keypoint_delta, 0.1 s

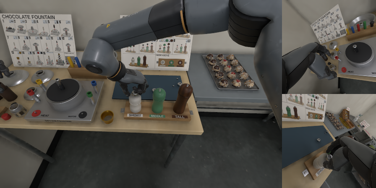R -29 400 365, -1 100 -1, 92 1 40, 31, tips 17 22 124, 26 71 125, 6 70 125, -13 40 66. L -444 288 311, -1 100 0, 47 0 -88, 60, tips 16 -8 124, 27 -85 125, 6 -85 125, -13 -40 66. Base. Head 0 49. Camera 1394, 0 75 66, 100 0 0

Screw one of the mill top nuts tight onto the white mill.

R500499500515500481487500519t500500500i500500500m500500500r500500499 L500500500501500500501500500t500500500i500500500m500499500r500500500 B500500500
